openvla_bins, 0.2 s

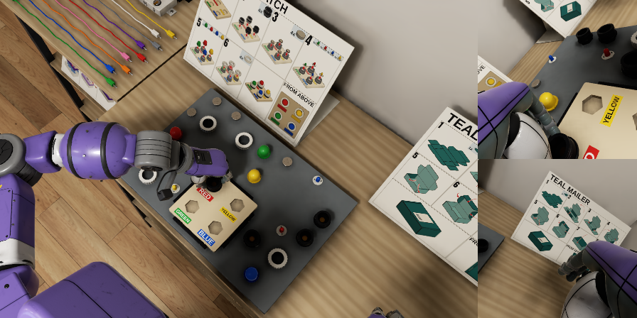R 183 284 660, 0 42 91, 77 -58 26, 96, tips 15 -12 123, 21 106 124, 4 106 125, -13 107 122. L -60 55 998, 1 42 91, -97 23 -10, 20, tips 15 -23 124, 15 -71 126, 6 -45 63, -10 -43 56. Base. Camera 987, 0 -42 -91

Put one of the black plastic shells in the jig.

128 128 128 128 128 128 255 128 128 128 128 128 128 128 128 128 128 128 128 128 128 128 128 128 128 60 128 130 128 128 127 128 128 128 128 128 128 128 128 128 128
